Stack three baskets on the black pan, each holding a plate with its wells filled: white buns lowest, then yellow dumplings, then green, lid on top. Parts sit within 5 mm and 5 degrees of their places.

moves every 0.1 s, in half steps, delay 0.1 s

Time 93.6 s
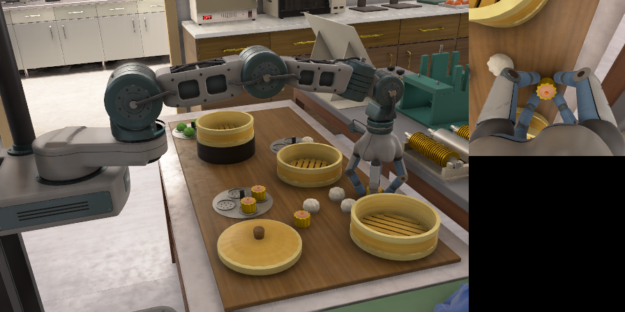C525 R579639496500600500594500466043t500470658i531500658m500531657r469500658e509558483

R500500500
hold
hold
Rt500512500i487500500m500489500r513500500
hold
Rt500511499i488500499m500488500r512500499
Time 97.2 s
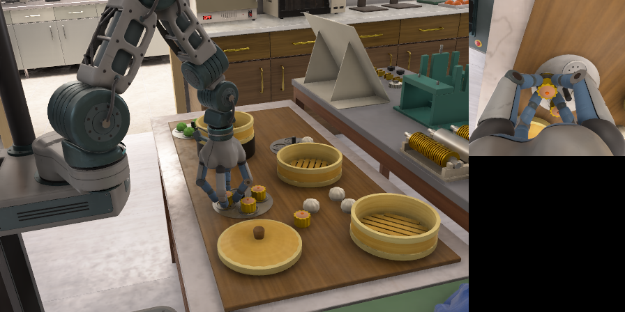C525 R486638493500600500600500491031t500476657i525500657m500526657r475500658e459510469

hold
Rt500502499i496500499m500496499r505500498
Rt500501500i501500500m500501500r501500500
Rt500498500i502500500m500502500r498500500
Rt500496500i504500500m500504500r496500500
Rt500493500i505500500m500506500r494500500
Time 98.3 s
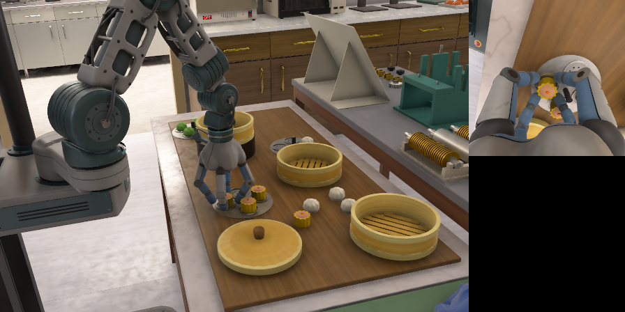C525 R486638493500600501600500491044t500469658i531500658m500532657r468500658e459511469

R509454495
R522450490
R543460479
R566480466498500501500
R581498457
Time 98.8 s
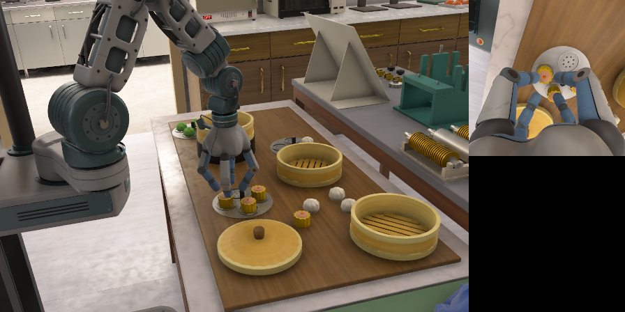C525 R491628491500600501600500491043t500469658i531500658m500531657r469500657e456506462

R587506454
R586506452
R587506454
R587506454e542532480
R585506455e542536480
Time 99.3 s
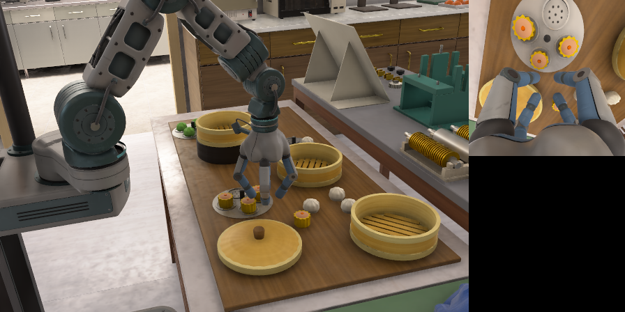C525 R513628479499600500600501491043t500469658i531500658m500531657r469500657e468511459

R572510460e540530486
R557516471e534524491
R536514482e523516496
R516508491
R503502498
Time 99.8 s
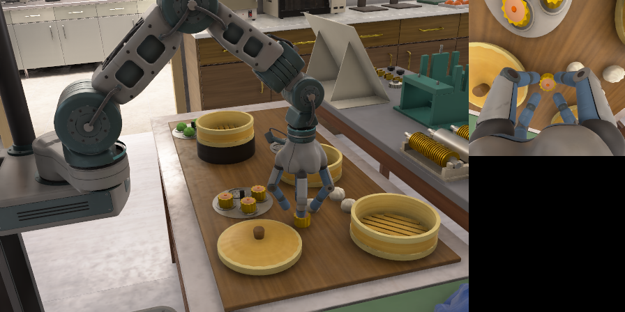C525 R530631470499600500600501491043t500469658i531500658m500531657r469500657e478519455

hold
hold
R498514501
R498528501
R500536500
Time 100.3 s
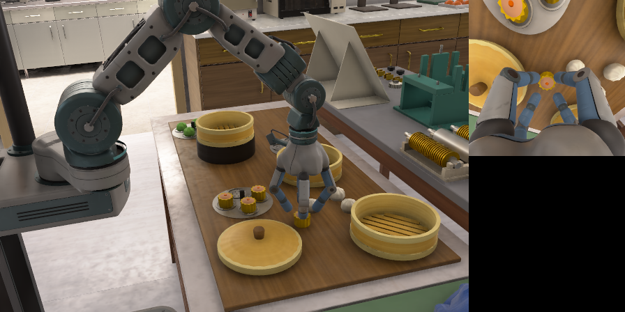C525 R530633470500600500600500491043t500469658i531500658m500531657r469500657e478520455

R500534500
R500522500
hold
hold
hold
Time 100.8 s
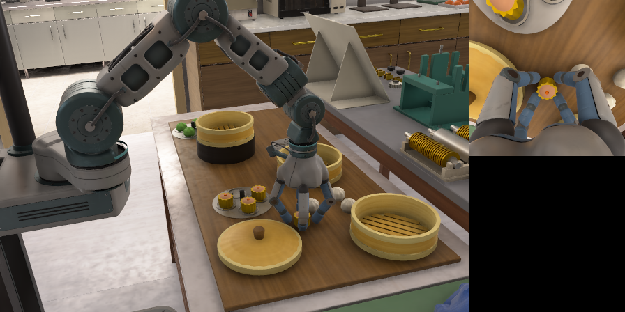C525 R530639470500600500600500491043t500469658i531500658m500531657r469500657e481523456

hold
Rt500512500i487500500m500488500r512500500
hold
Rt500512500i487500500m500488500r512500500
Rt500501498i496500497m500497498r502500498
Rt500504496i492500494m500493495r507500495
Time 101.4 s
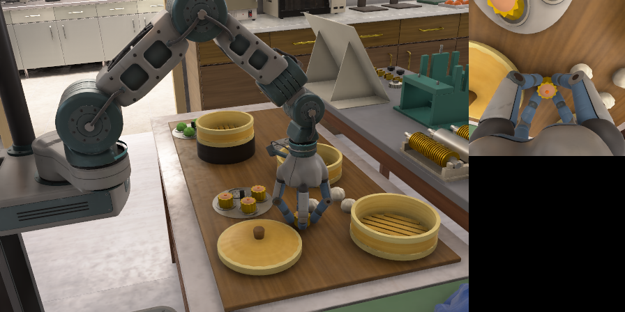C525 R530639470500600500600500491031t500476660i525500660m500526660r475500660e481523456

hold
R498492501
R500478500i493500497r506500497
R492466507
R480456521
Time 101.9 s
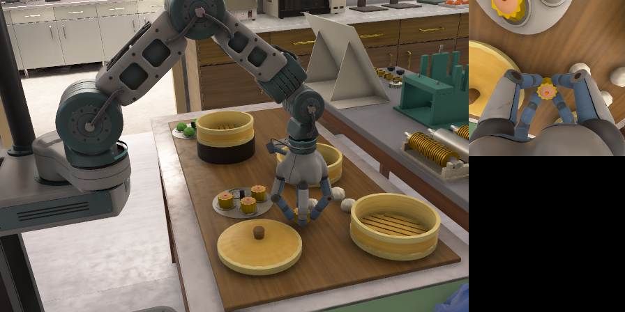C525 R530636470500600500600500491031t500476657i525500657m500525657r475500657e480522456

R461458541
R442470559
R429482572500500500500
R426484576
R425484574
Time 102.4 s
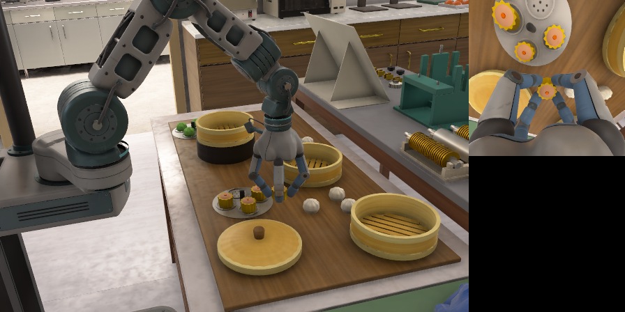C525 R516628484500600500600499491031t500476657i525500657m500525657r475500657e471513461

R425486574
R427492573e465492527
R430502571
R442516559
R458536543
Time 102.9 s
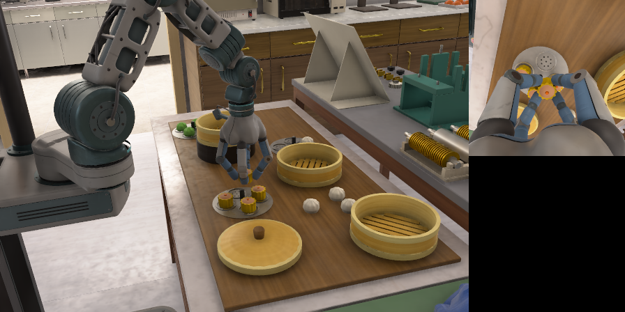C525 R499626501501600500600499491031t500476657i525500657m500525657r475500657e461509469

R475546524
R489544509
R498534504
R500526500
R502516499
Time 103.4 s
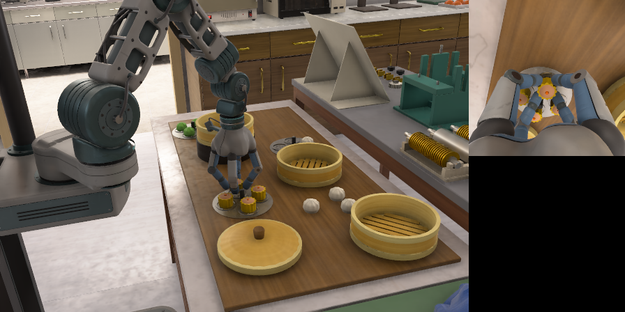C525 R493637507500600500600500491031t500476657i525500657m500525657r475500657e463513477

hold
hold
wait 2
Rt500502500i497500499m500497499r503500499
Rt500501500i499500500m500501500r499500500
Rt500498500i502500500m500502500r498500500
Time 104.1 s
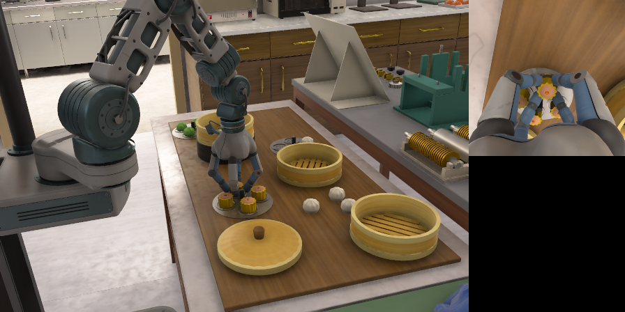C525 R493638507500600500600500491031t500475657i525500657m500525657r475500657e464514477

Rt500496500i504500500m500504500r496500500
Rt500496500i504500500m500504500r496500500
Rt500497500m500502500r498500500
Rt500498500i502500500m500502500r499500500
Rt500498500r499500500
R500486500
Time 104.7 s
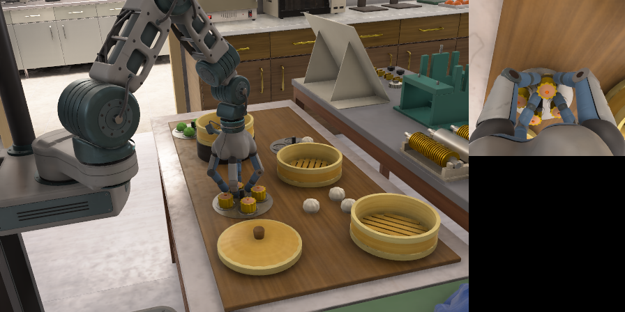C525 R493638507500600500600500491040t500471657i530500658m500530657r470500657e464514477

R500462500i501500500
R507446496500502500500
R522446490500506500500
R543462479500512500500
R567484468498520501500
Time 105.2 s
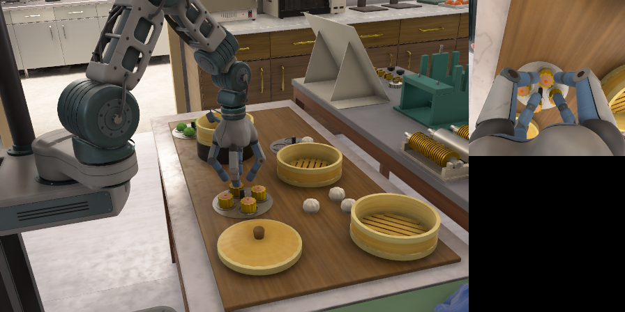C525 R495629506500600500599500489043t500469658i531500658m500531657r470500657e461509472

R581500460498524501500
R588508456500526500500
R588508456500528500500
R590508456500528500500
R589508457499526498500
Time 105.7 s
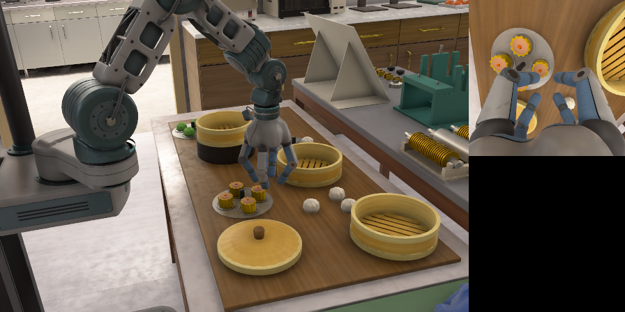C525 R515628496499600500595501468043t500469658i531500658m500531657r470500657e471513468

R584510458499526498500e542532485
R574512464501524497500
R559516470501518497500
R537516483499510498500
R515508494
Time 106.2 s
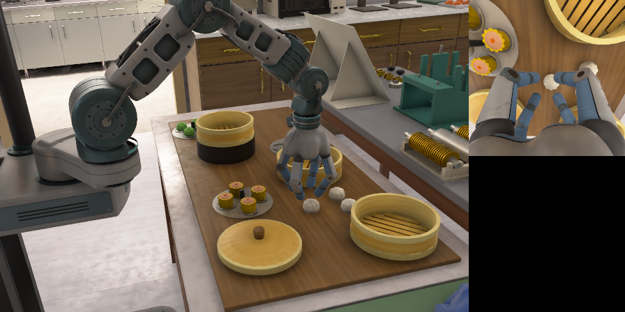C525 R536631486500600500586500448043t500469658i531500658m500531657r470500657e483521465

hold
hold
hold
R500516500
R500532500
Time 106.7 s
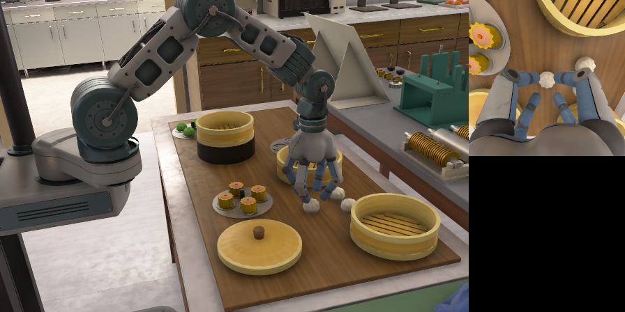C525 R538632485500600500585500447043t500469658i531500658m500531657r470500657e484523465

R500540500
R500536500502500499500
R498522501
hold
R500500500
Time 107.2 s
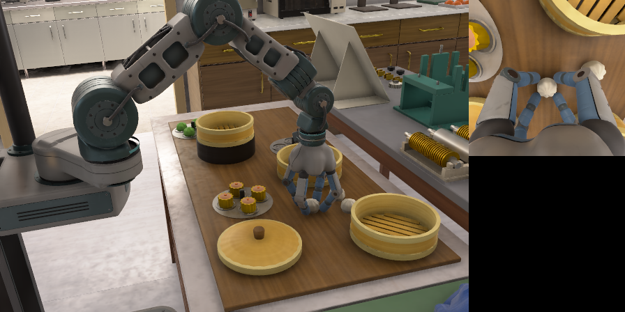C525 R538640485500600500585500447043t500469658i531500658m500531657r470500657e487527466

hold
hold
Rt500512500i487500500m500488500r511500500
hold
Rt500512500i488500500m500488500r511500500
Rt500502498i496500497m500497498r503500498
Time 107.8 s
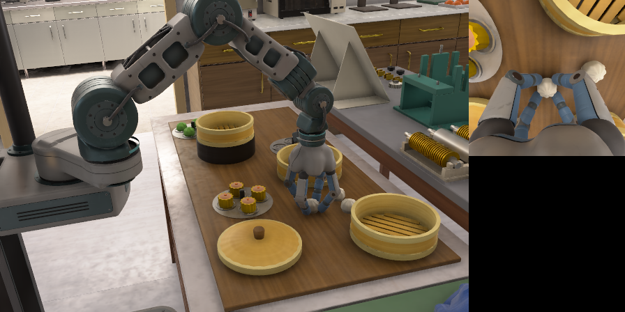C525 R538640485501600500585500447033t500475659i526500660m500526659r474500659e487527466

Rt500504496i491500494m500492495r507500495
hold
R500492500
R500478500i492500496
R500462512
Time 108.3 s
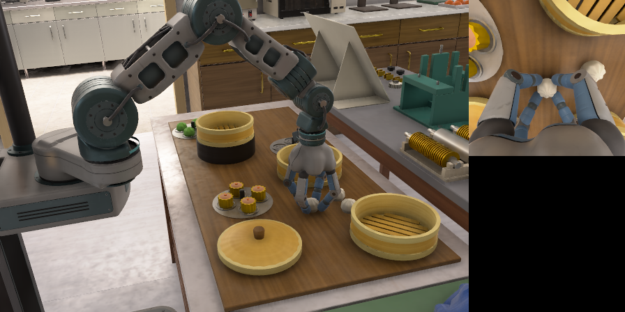C525 R538639485501600500585500447032t500475657i525500658m500526658r474500657e487526466

R500448532
R501438557
R501436576
R500446588
R500466595e500506548
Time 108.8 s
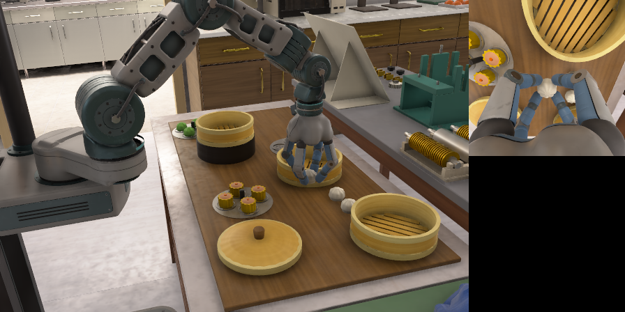C525 R538624498501600500585500447031t500475657i525500657m500526657r474500657e483520471

R503482600
R502494603
R501500608
R501500608
R502500606
